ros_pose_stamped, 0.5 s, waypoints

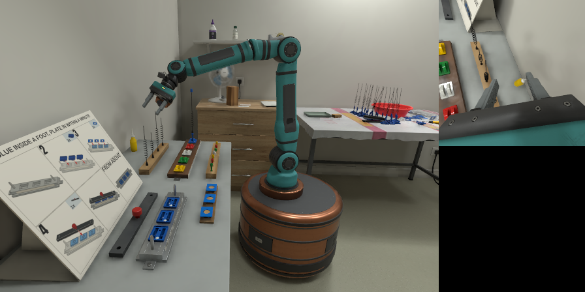R 751 219 208, 48 52 -70, 87 -21 44, 59. Base. Camera 445 1354 434, -1 -94 -33, -100 0 1
pose: {position: {x: 0.7506, y: 0.2190, z: 0.2082}, orientation: {x: -0.677, y: -0.627, z: -0.384, w: 0.032}}
gripper: {position: 0.0588}
base: {forward: 0.0000, left: 0.0000, turn_left: 0.000}

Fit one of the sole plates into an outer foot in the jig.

pose: {position: {x: 0.6260, y: 0.3779, z: 0.2060}, orientation: {x: -0.501, y: -0.777, z: -0.333, w: -0.185}}
base: {forward: 0.0000, left: -0.0002, turn_left: 0.000}
